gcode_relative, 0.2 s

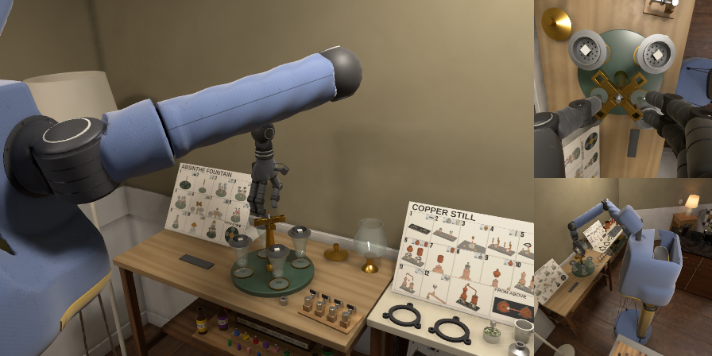R 751 -328 263, 0 0 -100, -98 21 0, 59, tips 0 -41 176, 15 40 178, -15 40 178. Base. Camera -539 -864 891, 87 36 -35, 36 -93 -6

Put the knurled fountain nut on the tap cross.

G91 G1 X-13.0 Y-13.0 Z5.2 A0.4 B-0.3 C-6.8 S46.3
M100 (thumb) 0.0 4.1 0.0
M100 (index) 0.0 -5.2 0.0
M100 (middle) 0.0 -4.1 0.0
M100 (base) -0.1 -0.1 -0.1
